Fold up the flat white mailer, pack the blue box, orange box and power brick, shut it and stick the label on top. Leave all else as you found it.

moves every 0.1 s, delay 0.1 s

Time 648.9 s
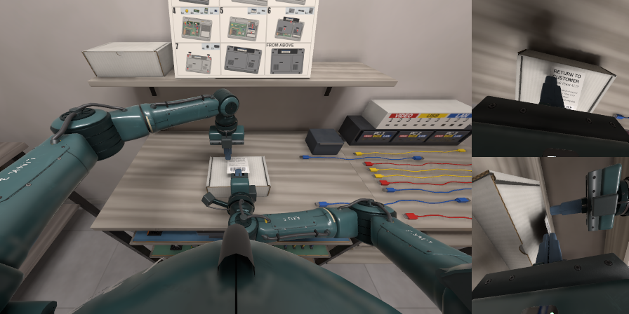C545 R501601334497526596500404526000e578591287 L490605355500600503600500502000e432545310 E500545

R500510497 L513516501
L504516500
L500510500
hold
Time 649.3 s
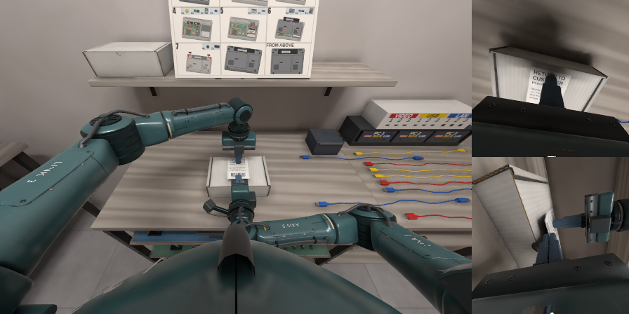C545 R501606332497526597500403526000e578592285 L500611355499600503600501503000e439549311 E500545

hold
R500499500500500499511
R500497500
hold
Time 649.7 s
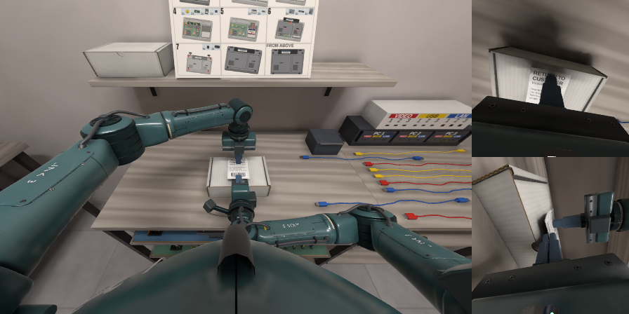C545 R502606333497526597500403526005e578592286 L500611355500600504600500503000e439549311 E500545

R500499498
R500499490
R501499481500500500529e500502497 L500506500
R505499478500498500500 L500499500
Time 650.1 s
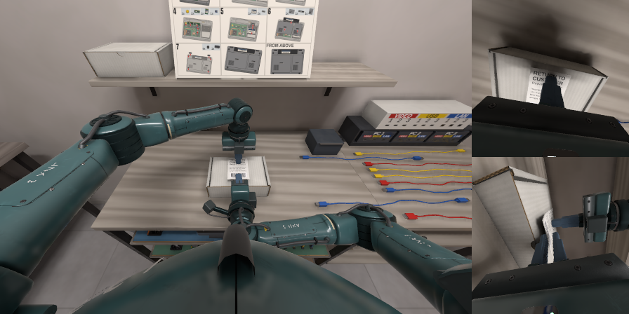C545 R502606331497526597499403526011e578593285 L500611356500600504600500503000e439549311 E500545

R513499482500495500500 L500493498
R526498489501490501500 L500491487
R538497494502485501500 L500496477
R544497498502483500500e574456481 L499507483
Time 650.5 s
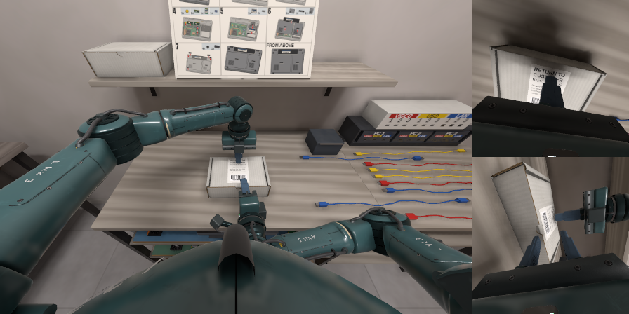C545 R505605323492526596498403526040e588591282 L500609354500600503600500503000e438548310 E500545

R545498499501483500500e570448473 L500513494500500500500
R546497502499484500500 L500510500
R547496505498485499500 L500504500
R547495509497486498500 L500498500
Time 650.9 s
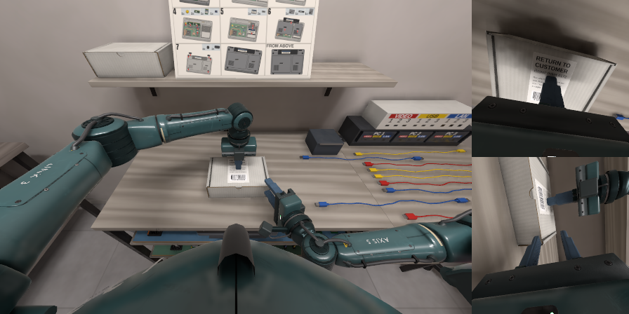C545 R527604323466524591492403522040e618570271 L500612349500600504600500503000e435550310 E500545

R547495510496487498500 L500492498
R546495509496487499500 L500491488e495493501
R543495508497488499500 L500497478e491495500
R529498505497492498500 L500506483
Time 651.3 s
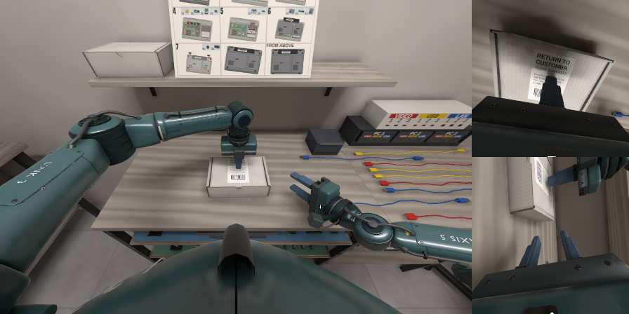C545 R547601327449528581485404524040e632549250 L500609346500600504600500503000e434548310 E500545

R512501502 L500513494
L500511499
hold
L500499500
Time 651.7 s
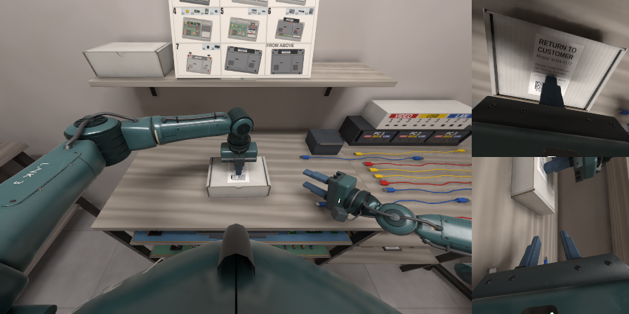C545 R554600328443531576482405525040e634544244 L500612342500600504600500503000e432549310 E500545

L500493499
L500491489
L500496478
L500505482
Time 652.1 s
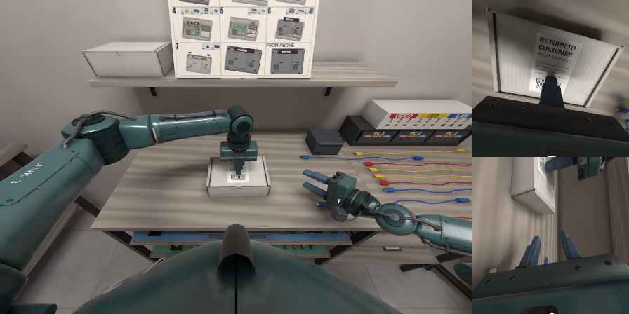C545 R554600328443531576482405525040e634544243 L500610341500600504600500503000e431548310 E500545

L500513493
L500511499
hold
R500501500
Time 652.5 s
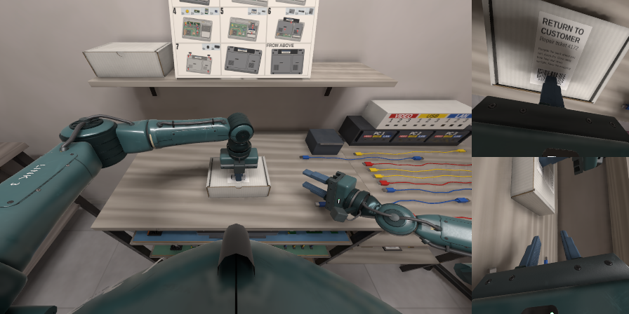C545 R554600328443531577482405525040e634544244 L500612335500600504600500503000e430550310 E500545

hold
hold
L499493500
L496480500500500500540
L483474500500500500500
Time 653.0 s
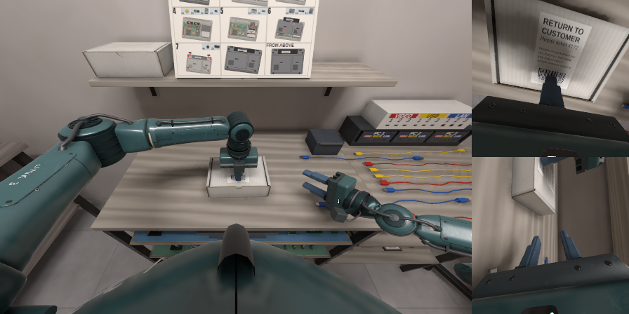C545 R554600328443531576482405525040e634544243 L500610335500600504600500503000e430549309 E500545

L466478499e467486494
L454483500499500500500e459486490
L449486500498500500500
L447487499
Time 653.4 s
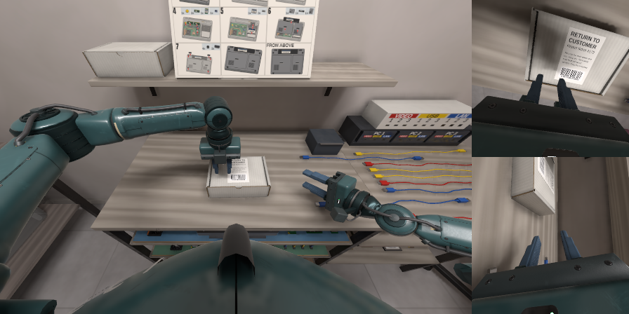C545 R554600328443531576482405525040e634544243 L484600335500600503600500503034e418544307 E500545

L447487499
L447487500499500501500
L449488500498500501500
L466492500
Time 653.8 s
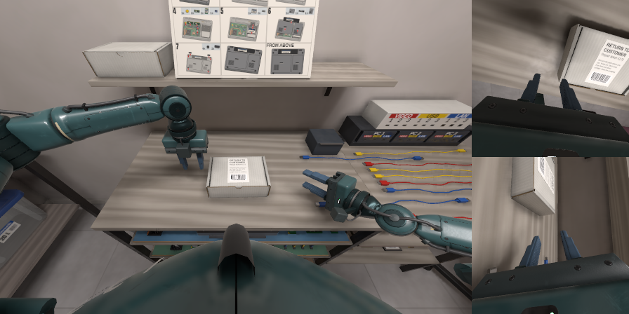C545 R554600328443531576482405525040e634544243 L461595334500600501600500503040e399541298 E500545

L487497499
hold
hold
hold
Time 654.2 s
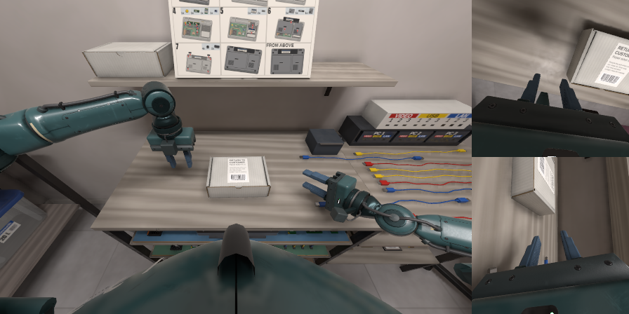C545 R554600328443531576482405525040e634544243 L455593334500600500600500503040e393540293 E500545

hold
hold
hold
hold
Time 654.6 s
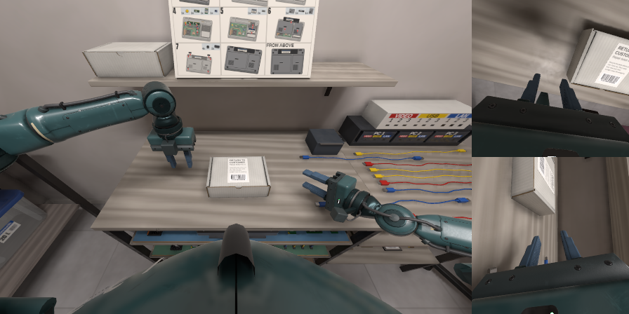C545 R554600328443531576482405525040e634544243 L455593334500600500600500503040e393540293 E500545

hold
hold
hold
hold
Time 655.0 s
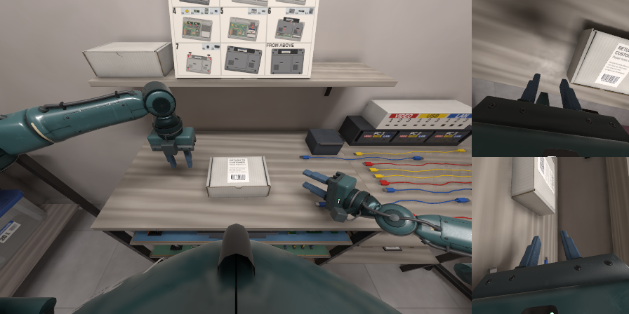C545 R554600328443531576482405525040e634544243 L455593334500600500600500503040e393540293 E500545

done
